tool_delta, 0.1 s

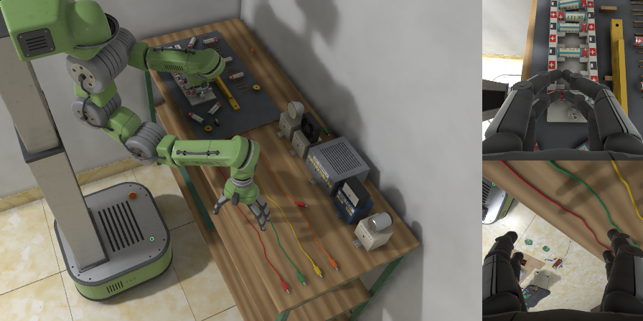R 71 1114 681, 6 99 -10, 92 -9 -38, 126, tips 18 -74 147, 18 74 147, -18 74 147, -18 -74 147. L -113 1133 1260, -29 80 53, 88 0 47, 0, tips 18 5 147, 18 -8 147, -18 -10 146, -18 9 147. Base. Camera 1206, 5 78 62, 100 -6 0

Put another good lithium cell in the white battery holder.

R500500500 L497502504500500500501t500499499i500504499m500505500r500495500 B500500500
